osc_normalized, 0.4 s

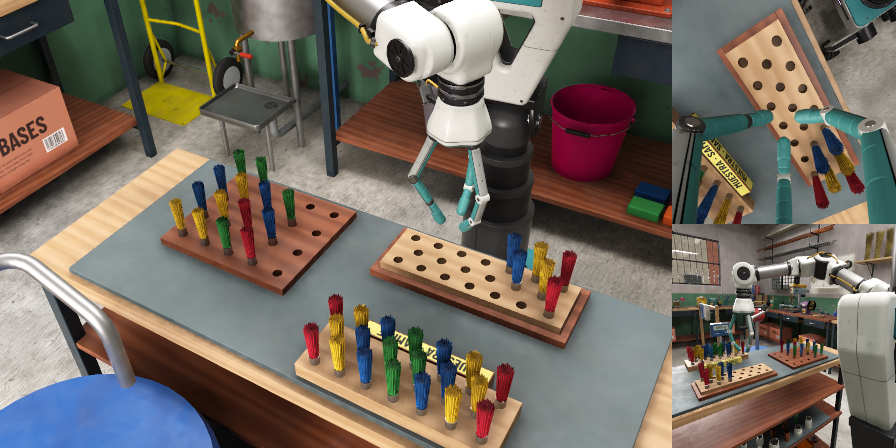R 514 69 993, -1 2 -100, -43 90 2, 27, tips 0 -20 200, 17 10 199, -17 10 199. Base. Camera 1303 336 1659, -66 -40 -63, -47 88 -6

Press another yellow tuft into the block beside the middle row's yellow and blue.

[-0.012, -0.571, 0.000, 0.000, 0.000, 0.000, 0.66, 0.000, -0.007, 0.000, 0.000, 0.000, 0.000, 0.000, 0.000, 0.000, 0.000, 0.000, 0.000]
